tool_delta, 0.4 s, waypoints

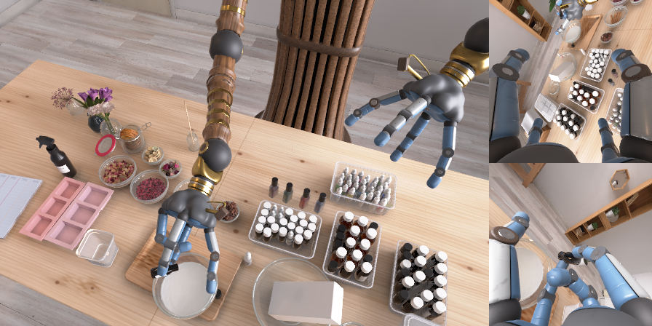R -181 728 264, -36 29 -89, -93 -16 33, 65, tips 0 -110 179, 18 0 180, 0 -25 113, -17 -1 180. L 316 573 473, -60 65 -47, -62 -1 78, 195, tips 0 110 179, 110 0 179, 0 -110 179, -110 0 179. Camera 921, -1 80 60, 100 1 0

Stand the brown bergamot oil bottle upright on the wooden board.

R485523495497492554499t500500500i488500494m500500501r513500493 L500500500500500500500
